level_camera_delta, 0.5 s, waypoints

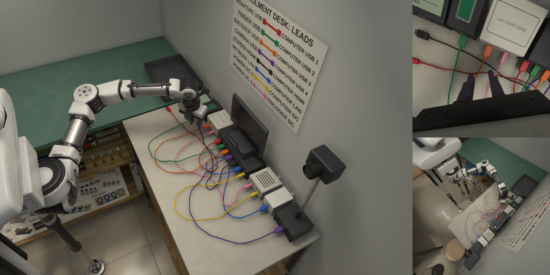R -39 901 873, 9 98 16, 88 -1 -48, 31. Base. Camera 976, 0 75 66, 100 -1 0

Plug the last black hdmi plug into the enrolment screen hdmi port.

R450507619499430501500 B500500500
